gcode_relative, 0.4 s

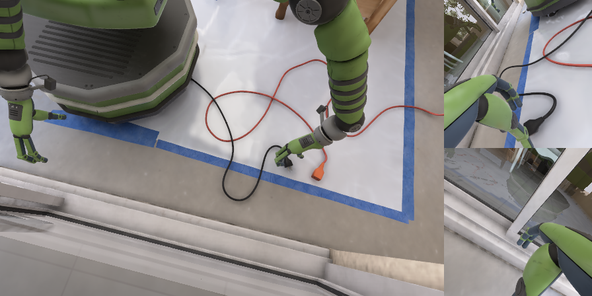R 440 10 214, 0 0 -100, 100 0 0, 118, tips 15 -28 141, 23 110 144, 6 110 144. L 275 752 66, 14 7 -99, -49 87 0, 65, tips 15 0 145, 23 -80 144, 6 -81 144. Camera 592 535 882, -34 -4 -94, -23 97 4

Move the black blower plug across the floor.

T1 G91 G1 X0.0 Y0.1 Z0.0
T2 G91 G1 X0.2 Y1.8 Z-31.4 A0.4 B0.3 C0.0 S48.5
T2 M100 (thumb) 0.2 -7.6 1.4
T2 M100 (index) 0.0 3.7 -0.9
T2 M100 (middle) 0.0 2.6 0.0
